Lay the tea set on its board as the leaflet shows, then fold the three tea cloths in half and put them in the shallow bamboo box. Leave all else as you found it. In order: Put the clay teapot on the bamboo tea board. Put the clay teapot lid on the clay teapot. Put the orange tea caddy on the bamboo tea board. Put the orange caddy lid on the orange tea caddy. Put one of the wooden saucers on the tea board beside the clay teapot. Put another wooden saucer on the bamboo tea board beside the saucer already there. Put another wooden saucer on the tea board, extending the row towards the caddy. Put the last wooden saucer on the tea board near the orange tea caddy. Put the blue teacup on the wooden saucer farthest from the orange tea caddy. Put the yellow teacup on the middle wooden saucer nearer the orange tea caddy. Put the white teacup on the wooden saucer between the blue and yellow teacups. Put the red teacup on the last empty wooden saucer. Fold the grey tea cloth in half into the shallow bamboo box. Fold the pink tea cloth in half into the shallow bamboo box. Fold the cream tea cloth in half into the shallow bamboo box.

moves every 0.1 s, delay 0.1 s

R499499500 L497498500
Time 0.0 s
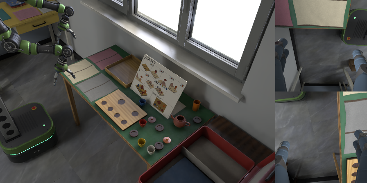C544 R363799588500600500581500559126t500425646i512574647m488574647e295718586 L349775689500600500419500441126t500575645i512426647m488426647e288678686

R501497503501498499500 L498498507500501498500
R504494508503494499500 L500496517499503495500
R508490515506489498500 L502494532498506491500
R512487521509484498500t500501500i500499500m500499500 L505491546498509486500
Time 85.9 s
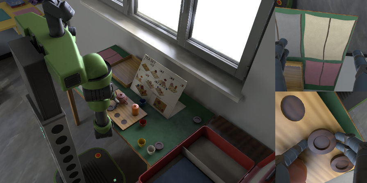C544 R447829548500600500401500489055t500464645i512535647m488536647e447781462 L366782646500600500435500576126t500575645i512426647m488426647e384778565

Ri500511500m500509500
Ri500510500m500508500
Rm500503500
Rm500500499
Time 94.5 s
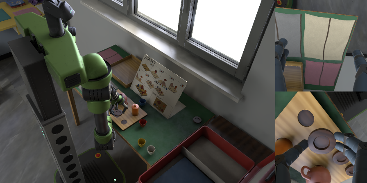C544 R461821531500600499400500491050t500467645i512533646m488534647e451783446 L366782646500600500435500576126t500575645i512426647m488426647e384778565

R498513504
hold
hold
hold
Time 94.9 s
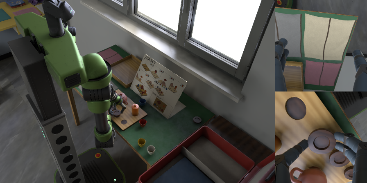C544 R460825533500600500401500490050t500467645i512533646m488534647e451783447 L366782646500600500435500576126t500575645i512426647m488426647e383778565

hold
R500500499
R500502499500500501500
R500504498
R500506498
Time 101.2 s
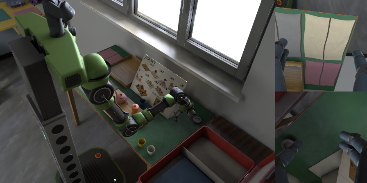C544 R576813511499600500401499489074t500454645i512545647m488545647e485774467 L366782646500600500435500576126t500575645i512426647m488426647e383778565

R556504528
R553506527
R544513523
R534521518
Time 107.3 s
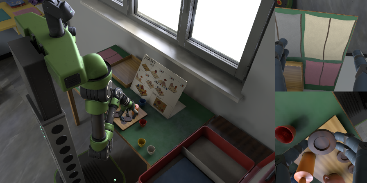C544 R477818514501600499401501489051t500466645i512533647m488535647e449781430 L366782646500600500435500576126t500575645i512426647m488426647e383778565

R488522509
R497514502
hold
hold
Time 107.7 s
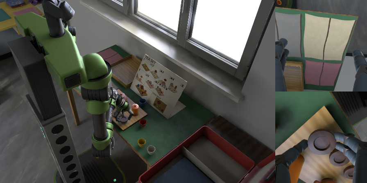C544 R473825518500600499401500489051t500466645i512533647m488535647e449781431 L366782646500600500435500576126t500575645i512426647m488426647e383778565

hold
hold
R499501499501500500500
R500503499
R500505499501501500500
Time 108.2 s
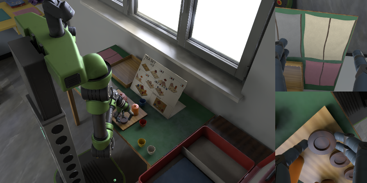C544 R473825518500600500401500489051t500466645i512533647m488535647e449781430 L366782646500600500435500576126t500575645i512426647m488426647e383778565

R500505499
R500505499
R500505499
R500504499
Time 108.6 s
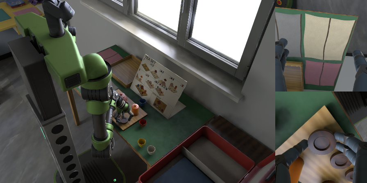C544 R473827518500600500400500490051t500466645i512533647m488535647e449781430 L366782646500600500435500576126t500575645i512426647m488426647e383778565

R500504499
R500504499
R500504499
R500504499
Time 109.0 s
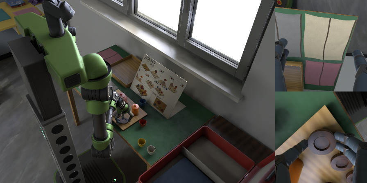C544 R473829518500600500400500490051t500466645i512533647m488535647e449781430 L366782646500600500435500576126t500575645i512426647m488426647e383778565

R500503499
R500500499
hold
hold
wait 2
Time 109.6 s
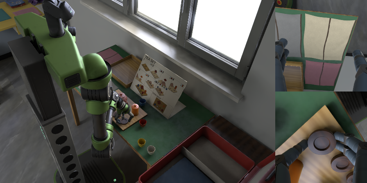C544 R473829518500600500400500490051t500466645i512533646m488535646e449781430 L366782646500600500435500576126t500575645i512426647m488426647e383778565

hold
Ri500493499m500491499
Rt500505500i500497500m500496500
Rt500499500i500501500m500501500
Rt500498500i500502500m500502500
Rt500497500i500503500m500503500
Rt500497500i500504500m500504500
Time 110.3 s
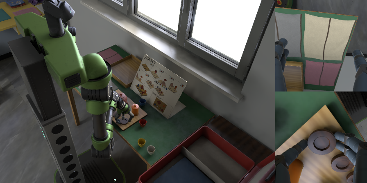C544 R473829518500600500400500490055t500463645i512535646m488537647e449781430 L366782646500600500435500576126t500575645i512426647m488426647e383778565

Rt500493500i500509500m500508500
Ri500509500m500509500
Rt500495500i500509500m500508500
Rm500506500
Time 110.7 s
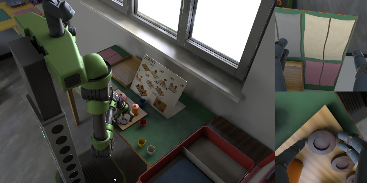C544 R473829518500600500400500490068t500458645i512542646m488544647e449781430 L366782646500600500435500576126t500575645i512426647m488426647e383778565

hold
Rm500502500
Rm500501500
Ri500499500m500499500
hold
Ri500498500m500498500
hold
R500497498i500498500m500497500
R499490498i500498500
R499479498m500497500
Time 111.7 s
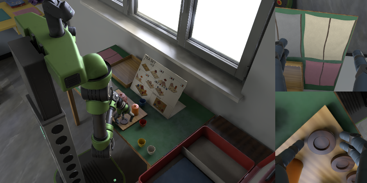C544 R473829518500600500400500490071t500456645i512544646m488545646e449781430 L366782646500600500435500576126t500575645i512426647m488426647e383778565

R499467499
R499457499m500499500
R499451498500499500500
R500449500
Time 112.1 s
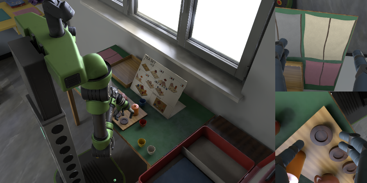C544 R473816518500600501401500490070t500456645i512544646m488543647e449781432 L366782646500600500435500576126t500575645i512426647m488426647e383778565

R505451506499501500500
R512457516499504500500
R521470528500506500500
R529483538500508500500t500501500i500499500m500499500
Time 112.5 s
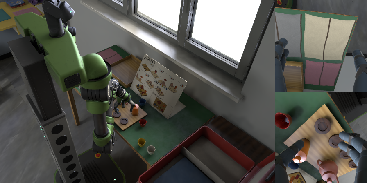C544 R475803521500600500400500492070t500456645i512544646m488543647e450782439 L366782646500600500435500576126t500575645i512426647m488426647e383778565

R534493544500509500500
R536497547500510500500
R536498548500510500500
R536498548500510500500i500499500
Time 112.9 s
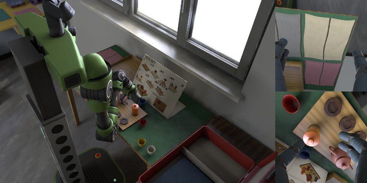C544 R487800537500600500400500503069t500457645i512543646m488543647e453781462 L366782646500600500435500576126t500575645i512426647m488426647e383778565

R536499547501510499500
R536500546501510499500
R534504544501510499500
R531511539501510500500
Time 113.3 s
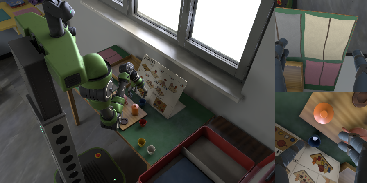C544 R498801553500600500401500515069t500457645i512542646m488543647e459777479 L366782646500600500435500576126t500575645i512426647m488426647e383778565

R523522529
R515532517
R507539508
R503539502
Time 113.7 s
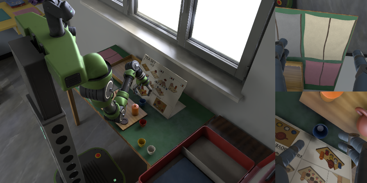C544 R504808561499600500402499520069t500457645i512542646m488543647e462774485 L366782646500600500435500576126t500575645i512426647m488426647e383778565

R501531500
R500521499
R500511499
hold
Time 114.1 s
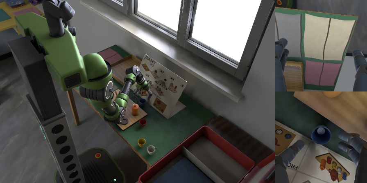C544 R505818562500600500402500520069t500457645i512542646m488543647e462775484 L366782646500600500435500576126t500575645i512426647m488426647e383778565

hold
hold
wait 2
R500502499m500499500
R500506499t500501500
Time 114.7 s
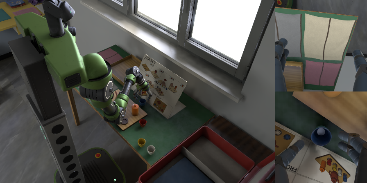C544 R505819562500600500402500520068t500457645i512542646m488542647e462775484 L366782646500600500435500576126t500575645i512426647m488426647e383778565

R500511499i500499500
R500515499
R500517499499501499500m500499500
R500517499
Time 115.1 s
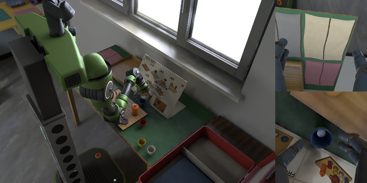C544 R505823562500600500402500521067t500457645i512542646m488542647e462775483 L366782646500600500435500576126t500575645i512426647m488426647e383778565

R500513499
R500509499500500500500
R500505499
hold
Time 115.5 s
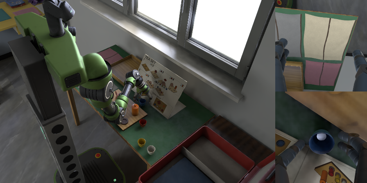C544 R505827562500600499402501521067t500457645i512542646m488541647e462775484 L366782646500600500435500576126t500575645i512426647m488426647e383778565

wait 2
Rt500504500i500496500m500496500
Rt500512500i500488500m500488500
Rt500512500i500488500m500488500
Rt500512500i500488500m500488500
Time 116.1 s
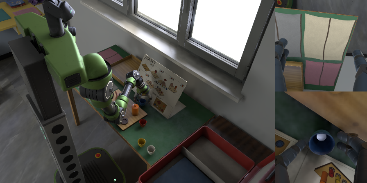C544 R505827562500600499402500521053t500465646i512535647m488535647e462775484 L366782646500600500435500576126t500575645i512426647m488426647e383778565

Rt500502500i500499500m500499500
Rt500505499i500497499m500497499
Rt500508498i500495499m500495499
Rt500509498i500493499m500493499
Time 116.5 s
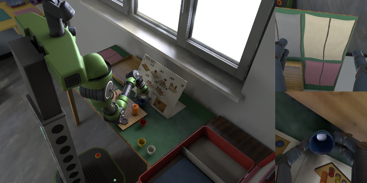C544 R505827562500600499402500521041t500471645i512530646m488529646e462775484 L366782646500600500435500576126t500575645i512426647m488426647e383778565

Rt500508498i500492499m500492499
hold
Rt500508498
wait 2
R499489498500499500500
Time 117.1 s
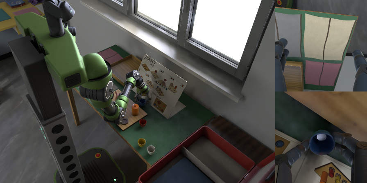C544 R505828562500600499402500521039t500472645i512529647m488528647e462775484 L366782646500600500435500576126t500575645i512426647m488426647e383778565

R499477498500498500500
R498461498501496500500
R498450498501495500500
R497443497501494500500
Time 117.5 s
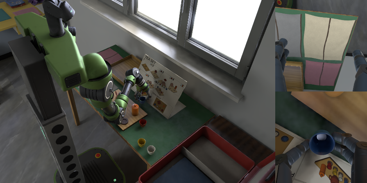C544 R505818562500600500402500518039t500472645i512529647m488528647e462775483 L366782646500600500435500576126t500575645i512426647m488426647e383778565

R495441497500494500500
R485447498500493500500
R472456499500491500500
R457471501500490501500
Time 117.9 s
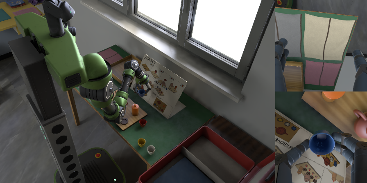C544 R501800561501600501400500510039t500472645i512529647m488528647e461774485 L366782646500600500435500576126t500575645i512426647m488426647e383778565

R448485502500490501500
R442495503499490501500
R440500503499490500500
R440500503500490500500
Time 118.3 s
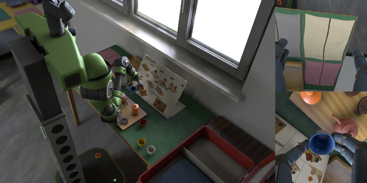C544 R486796562500600500400500500039t500472645i512529647m488528647e457775484 L366782646500600500435500576126t500575645i512426647m488426647e383778565

R440501503500490500500
R441501503500490500500
R440501503500490501500
R440503503500491501500
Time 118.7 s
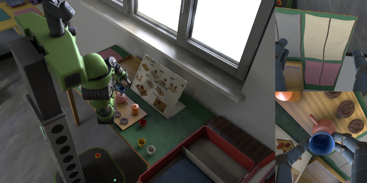C544 R464797563501600500401501487039t500472645i512529647m488528647e449776482 L366782646500600500435500576126t500575645i512426647m488426647e384778565

R441507502500492501500
R443514501500494501500
R446521500
R453528499
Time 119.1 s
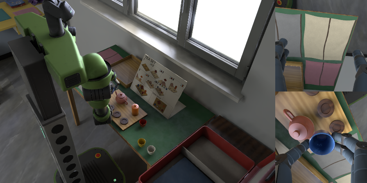C544 R445801564500600500402500479039t500472645i512529647m488528647e444776482 L366782646500600500435500576126t500575645i512426647m488426647e384778565

R462533499
R475535499501500500500
R487534499
R495527499
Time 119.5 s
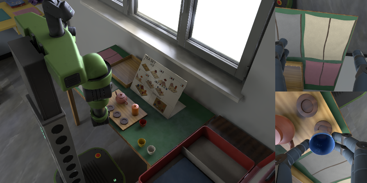C544 R435812564500600500402500479039t500472645i512529647m488528647e441776480 L366782646500600500435500576126t500575645i512426647m488426647e384778565

R499519499
R500510499
hold
hold
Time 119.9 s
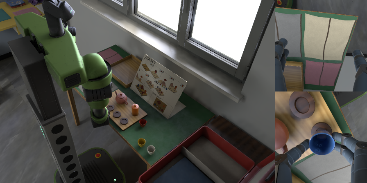C544 R434817564500600500402500479039t500472645i512529647m488528647e441777479 L366782646500600500435500576126t500575645i512426647m488426647e384778565

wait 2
R500501499
R500503499
R500504499
R500504499
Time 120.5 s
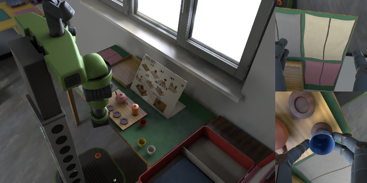C544 R434818564500600500402500479039t500472645i512529647m488528647e441777479 L366782646500600500435500576126t500575645i512426647m488426647e384778565

R500504499
R500504499
R500504499
R500504498
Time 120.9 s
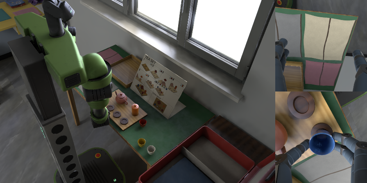C544 R434819564500600500402500479039t500472645i512529647m488528647e441777478 L366782646500600500435500576126t500575645i512426647m488426647e384778565

R500504498
R500504498
R500503499
R500503499
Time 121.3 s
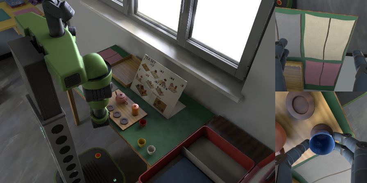C544 R435821564500600500402500479039t500472645i512529647m488528647e442777478 L366782646500600500435500576126t500575645i512426647m488426647e384778565

R499503499
R499503499
R500499499
hold
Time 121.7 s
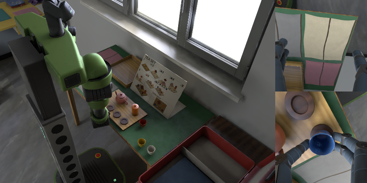C544 R435821564500600500402500479039t500472645i512528646m488528647e442777478 L366782646500600500435500576126t500575645i512426647m488426647e384778565

hold
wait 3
Rt500506499i500495499m500494499
R499499499t500502500i500498500m500498500
Rt500499500i500501500m500501500
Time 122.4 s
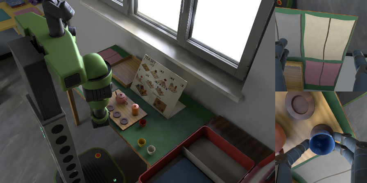C544 R435821564500600500402500479039t500472645i512529647m488528647e442777478 L366782646500600500435500576126t500575645i512426647m488426647e384778565

Rt500498500i500502500m500502500
Rt500497500i500503500m500503500
Rt500496500i500504500m500504500
Rt500489500i500511500m500511500
Ri500509500
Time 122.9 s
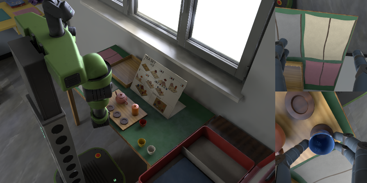C544 R434821564500600500402500479052t500465645i512534647m488534647e441777478 L366782646500600500435500576126t500575645i512426647m488426647e384778565

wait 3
Rt500499500i500501500
hold
hold
R500492498
R500483498
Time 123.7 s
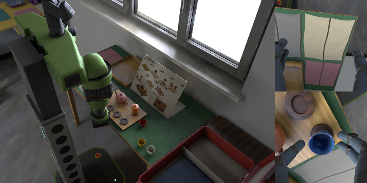C544 R434821564500600500402500479065t500458645i512541647m488541647e442777478 L366782646500600500435500576126t500575645i512426647m488426647e384778565

R500470497
R502463494
R509464483499501500500
R519472470
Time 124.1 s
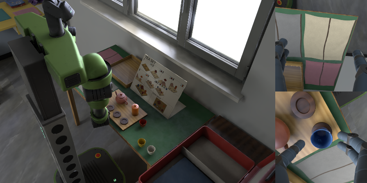C544 R435812563500600501402500479066t500458645i512541647m488541647e442777478 L366782646500600500435500576126t500575645i512426647m488426647e384778565

R528484457499502500500
R533492450500502500500
R536498446500502500500
R538500444500502500500
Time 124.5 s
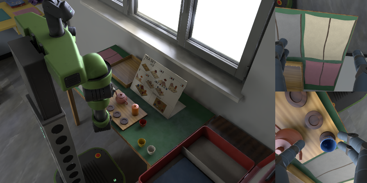C544 R442807553500600500402500481066t500458645i512541647m488541647e445780470 L366782646500600500435500576126t500575645i512426647m488426647e384778565

R538501443499502500500
R538501443499502500500
R538501443499503500500
R539500443
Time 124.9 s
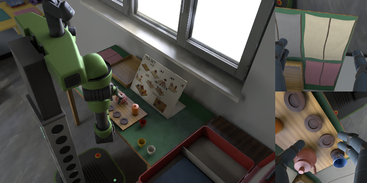C544 R457807532499600500401499483066t500458645i512541647m488541647e451783448 L366782646500600500435500576126t500575645i512426647m488426647e383778565

R539500443500503499500
R539501443500503499500
R540502443500503499500
R541503444500504499500
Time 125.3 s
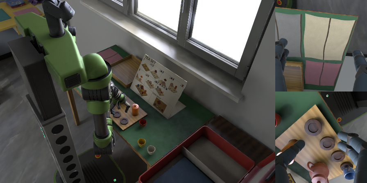C544 R470807514499600500401499487066t500458645i512541647m488541647e449781429 L366782646500600500435500576126t500575645i512426647m488426647e383778565

R541503444500504499500
R541503445500505499500
R540503445500505499500
R540504446500505499500t500499500i500501500m500501500
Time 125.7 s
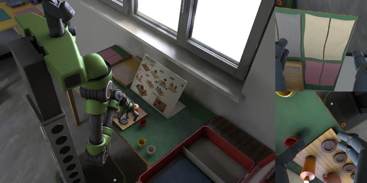C544 R484808497499600500400499491066t500458645i512541647m488541647e438776416 L366782646500600500435500576126t500575645i512426647m488426647e383778565

R540504447499505499500
R538506449499504499500
R532512457500504499500
R525521466
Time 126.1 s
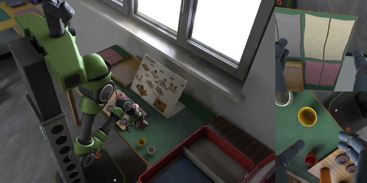C544 R497810480499600500400499496067t500457645i512541647m488541647e421773419 L366782646500600500435500576126t500575645i512426647m488426647e383778565

R516529479
R508533488
R503533495
R501531498
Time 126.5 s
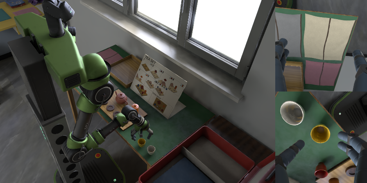C544 R502819473499600500400499498067t500457645i512541647m488542647e415772423 L366782646500600500435500576126t500575645i512426647m488426647e383778565

R500525499
R500518500
hold
hold
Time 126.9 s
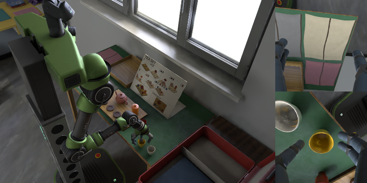C544 R502827473500600500400500498067t500457645i512541647m488542647e415772422 L366782646500600500435500576126t500575645i512426647m488426647e383778565

hold
R500500499
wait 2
Rt500508500i500492500m500492500
Rt500512500i500488500m500488500
Rt500512500i500488500m500488500
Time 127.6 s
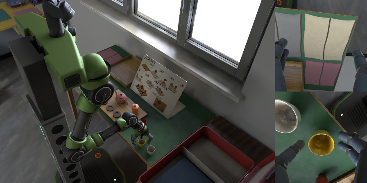C544 R502828473500600500400500498059t500461645i512538647m488538647e415772422 L366782646500600500435500576126t500575645i512426647m488426647e383778565

Rt500512500i500488500m500488500
Rt500503499i500498499m500497499
Rt500505499i500496499m500496499
Rt500508497i500494498m500493498
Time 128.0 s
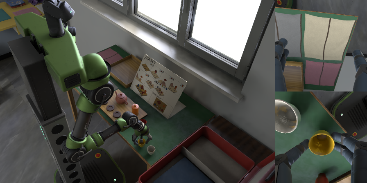C544 R502827473500600500400500498042t500470645i512529647m488529647e415772422 L366782646500600500435500576126t500575645i512426647m488426647e383778565

Rt500508498i500494499
Rt500508498i500494499m500492498
hold
hold
